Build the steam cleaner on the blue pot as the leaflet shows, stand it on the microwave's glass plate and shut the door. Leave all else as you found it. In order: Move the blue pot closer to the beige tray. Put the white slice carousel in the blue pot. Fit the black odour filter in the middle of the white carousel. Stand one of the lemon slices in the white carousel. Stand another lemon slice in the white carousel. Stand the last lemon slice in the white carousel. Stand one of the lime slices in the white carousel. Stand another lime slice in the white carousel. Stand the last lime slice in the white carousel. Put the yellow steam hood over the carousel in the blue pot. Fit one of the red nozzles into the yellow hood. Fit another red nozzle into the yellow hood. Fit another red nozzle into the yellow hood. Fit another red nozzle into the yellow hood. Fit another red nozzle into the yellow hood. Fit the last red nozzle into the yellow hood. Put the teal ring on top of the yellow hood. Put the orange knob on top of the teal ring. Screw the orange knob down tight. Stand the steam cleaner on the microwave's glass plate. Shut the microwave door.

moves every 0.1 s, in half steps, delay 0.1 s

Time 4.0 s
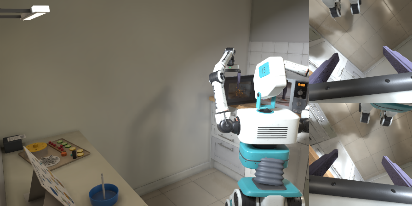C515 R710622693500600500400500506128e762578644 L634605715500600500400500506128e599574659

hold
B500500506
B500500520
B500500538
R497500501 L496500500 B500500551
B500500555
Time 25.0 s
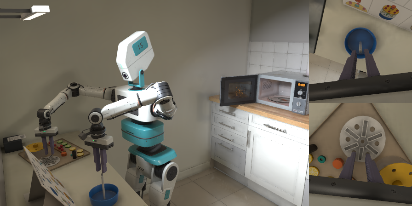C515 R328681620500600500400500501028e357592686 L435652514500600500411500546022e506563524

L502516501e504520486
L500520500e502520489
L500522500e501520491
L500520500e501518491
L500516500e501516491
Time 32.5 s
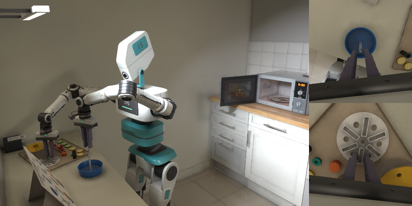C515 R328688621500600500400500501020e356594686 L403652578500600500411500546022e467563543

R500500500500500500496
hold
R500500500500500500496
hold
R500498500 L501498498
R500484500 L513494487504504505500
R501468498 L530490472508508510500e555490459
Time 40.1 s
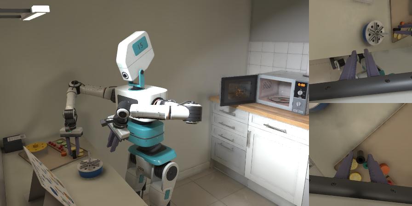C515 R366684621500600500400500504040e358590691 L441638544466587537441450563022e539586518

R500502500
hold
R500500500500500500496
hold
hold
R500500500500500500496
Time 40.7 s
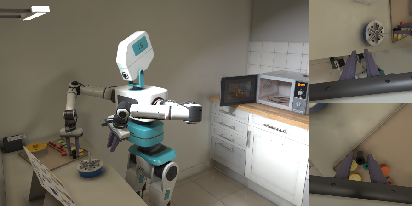C515 R366685621500600500400500504036e358591691 L441638544466586537441450563022e539586518

hold
R500500500500500500496
hold
R500500500500500500496
hold
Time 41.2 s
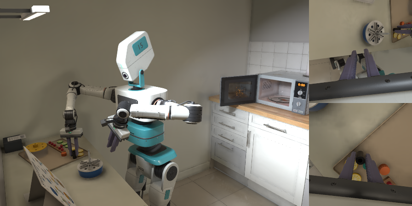C515 R366685621500600500400500504028e358591691 L441638544466586537441450563022e539586518

R500500500500500500496
hold
hold
R500492500
R500480500
R507464493500498500500
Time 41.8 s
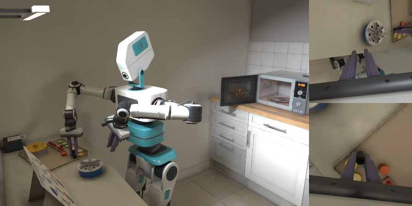C515 R366683621500600500400500504023e358590691 L441638544466586537441450563022e539586518

R518448479500494500500
R534442462501490498500
R548444448501486498500
R556446439500484500500
R558446435500484500500e509460427
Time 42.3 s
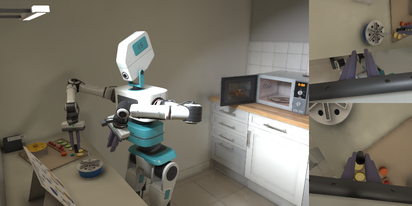C515 R375669611500600500400500495023e358584684 L441638544466587537441450563022e539586518

R558446435500484500500
R558446435500484500500
R558448435498482499500
R558448435498482499500
R554450437500484500500
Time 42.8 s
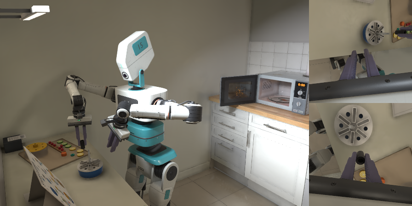C515 R391654593500600500402500479023e362575664 L441638544466587537441450563022e539586518

R552454441500486500500
R541472455498488499500e526482455
R518498479
R503512495
hold
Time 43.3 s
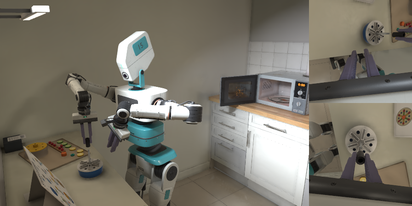C515 R402647582500600500405500469023e369570649 L441638544466587537441450563022e539586518

hold
hold
hold
R502500489
R507502478
R509506479
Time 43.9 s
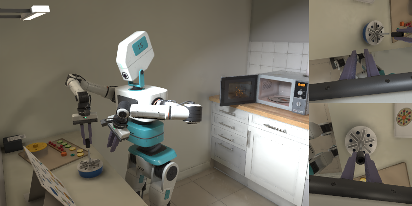C515 R402648581500600499405500469023e369571649 L441638545466587537441450563022e539586518

R504512486
R502526494
R499538497
R500552500
R500560500
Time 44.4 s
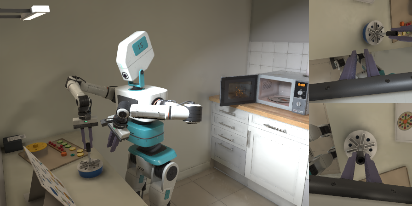C515 R403653578500600500405500469023e370574644 L441638544466587537441450563022e539586518

R500562500
R500560500
R500550500
R500540500
R500526500
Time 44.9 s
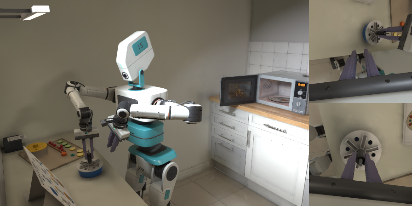C515 R403670578500600500405500469023e369581642 L441638544466587537441450563022e539586518

R500514500
R500506500
hold
hold
R500502500500500500517
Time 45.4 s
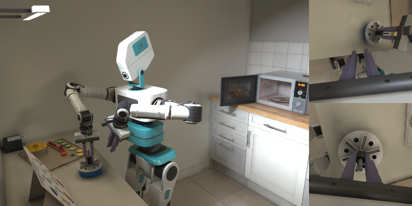C515 R403673578500600499405500469023e368583641 L441638544466587537441450563022e539586518

hold
hold
hold
hold
hold
R500490500
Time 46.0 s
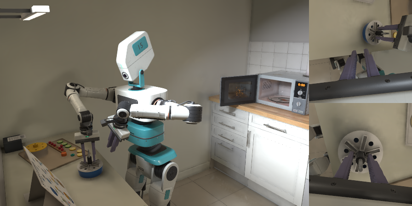C515 R403674578500600499405500469040e368583641 L441638544466586537441450563022e539586518

R500476500
R497462505e502474511
R491452513500498500500
R481464533501494498514
R468494558501492498500
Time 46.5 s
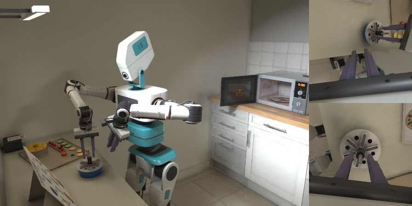C515 R402666579500600499405499469040e368579644 L441638544466586537441450563022e539586518

R456516576500490500500
R450526585502488501500
R449532591502488501500
R449532591500488500500e480518599
R449532591500486500500e488516600
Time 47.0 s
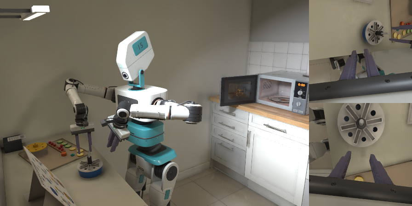C515 R390669600500600499409500459054e360581666 L441638544466586537441450563022e540586518

R448532588502486501500
R449532591502488501500
R449532591502488501500
R458532573503490499500
R477532540503494499500
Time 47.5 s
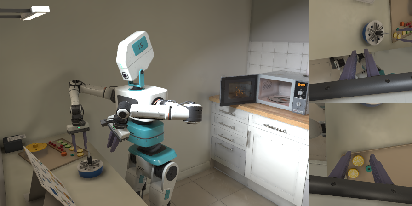C515 R376678625500600499415499448054e359589695 L441638544466586537441450563022e540586518

R490524515
hold
hold
hold
R500508500
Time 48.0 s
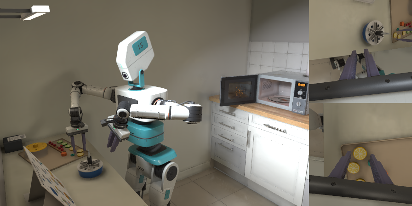C515 R372683630500600500416500446054e360592701 L441638544466586537441450563022e540586518

R502516501
R502522501
R503526499
R501524498
R500516500500500500497
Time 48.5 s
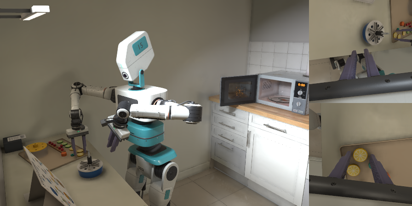C515 R373688631500600500416500446054e359594700 L441638544466587537441450563022e539586518

R500508500500500500496
hold
R500500500500500500497
hold
R500500500500500500497
